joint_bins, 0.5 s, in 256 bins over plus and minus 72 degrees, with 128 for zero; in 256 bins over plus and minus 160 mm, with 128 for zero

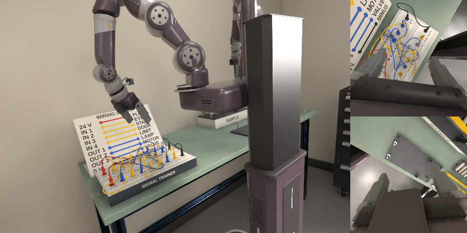R joints 42 4 21 113 0 42 -87, 300 -399 1180, 1 0 -100, 71 -71 1, 94. L joints 62 33 3 133 36 39 16, 235 342 1080, 16 -47 -87, -93 -36 3, 94. Torso joints 868. Base. Camera -476 629 1240, 81 -54 -22, -57 -81 -12

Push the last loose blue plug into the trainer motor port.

128 128 128 128 128 128 128 255 98 109 113 121 76 127 176 255 128 128 128 128
